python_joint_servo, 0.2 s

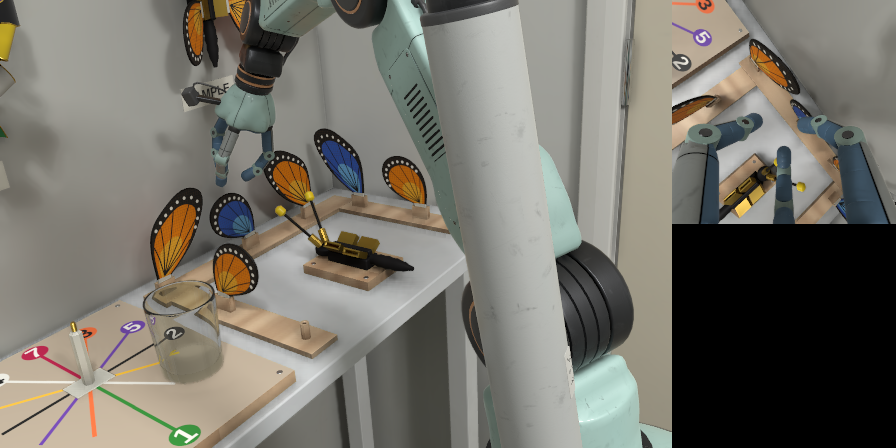R joints 33 20 81 26 56 32, 538 -262 1110, 41 7 -91, 24 -97 3, 43, tips 0 -36 147, 23 13 147, -23 13 147. Torso joints 253. Base. Camera -161 582 1445, 48 -79 -38, -87 -48 -9
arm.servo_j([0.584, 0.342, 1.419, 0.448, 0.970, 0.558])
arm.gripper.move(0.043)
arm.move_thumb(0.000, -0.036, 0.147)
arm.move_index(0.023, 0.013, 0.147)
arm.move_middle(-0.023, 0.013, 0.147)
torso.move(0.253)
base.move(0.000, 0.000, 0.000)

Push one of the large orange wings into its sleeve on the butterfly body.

arm.servo_j([0.497, 0.342, 1.384, 0.321, 0.964, 0.685])
arm.gripper.move(0.031)
arm.move_thumb(0.000, -0.024, 0.147)
arm.move_index(0.019, 0.010, 0.147)
arm.move_middle(-0.018, 0.010, 0.147)
